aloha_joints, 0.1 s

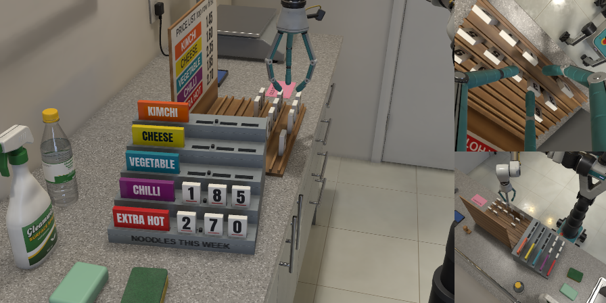R joints 107 85 -98 124 96 -96 -64, 427 -441 144, 0 1 -100, -22 98 1, 41, tips 0 -26 199, 23 14 200, -24 14 199. Torso joints 404. Base. Camera 227 921 728, 22 -84 -49, -97 -26 0
[1.876, 1.483, -1.714, 2.160, 1.676, -1.675, -1.113, 0.23, 0.000, -0.026, 0.199, 0.023, 0.014, 0.200, -0.024, 0.014, 0.199, 0.404, 0.000, 0.000, 0.000]

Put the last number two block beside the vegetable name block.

[1.826, 1.550, -1.719, 2.063, 1.615, -1.646, -1.441, 0.23, 0.000, -0.027, 0.199, 0.024, 0.014, 0.199, -0.023, 0.014, 0.200, 0.404, 0.000, 0.000, 0.000]
